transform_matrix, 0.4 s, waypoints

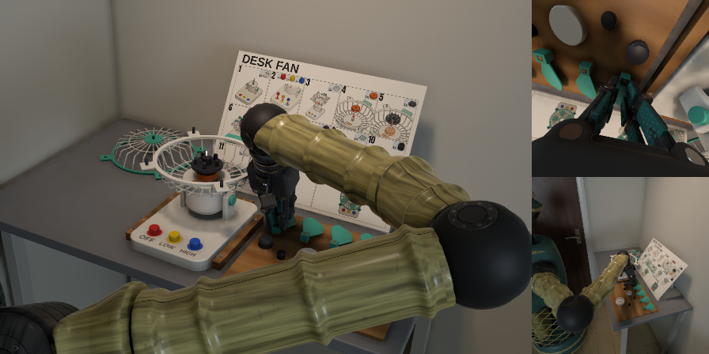R 642 -375 868, 35 -6 -93, 16 99 0, 13. Camera -397 -619 1543, 84 22 -49, 28 -96 4
matrix: -0.922 0.156 0.353 0.642 0.145 0.988 -0.059 -0.375 -0.358 -0.004 -0.934 0.868; gripper: 0.013

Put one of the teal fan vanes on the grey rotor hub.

matrix: -0.922 0.156 0.353 0.643 0.143 0.988 -0.061 -0.374 -0.359 -0.005 -0.933 0.882; gripper: 0.000
